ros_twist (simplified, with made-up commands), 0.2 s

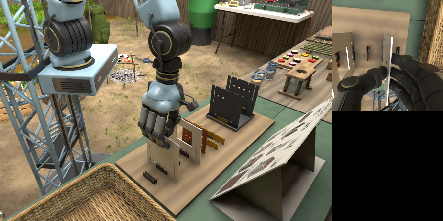R 438 -326 155, -7 -9 -99, -64 -76 12, 0, tips 0 -10 175, 30 9 178, 0 9 178, -30 9 178. Camera 493 -876 610, -6 83 -55, 100 8 1

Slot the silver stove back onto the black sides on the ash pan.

twist: {linear: {x: 0.005, y: 0.003, z: 0.158}, angular: {x: 0.00, y: 0.00, z: 0.00}}
gripper: {position: 0.000}
thumb: {thumb_x: 0.000, thumb_y: 0.000, thumb_z: 0.000}
index: {index_x: 0.000, index_y: 0.000, index_z: 0.000}
middle: {middle_x: 0.000, middle_y: 0.000, middle_z: 0.000}
ring: {ring_x: 0.000, ring_y: 0.000, ring_z: 0.000}
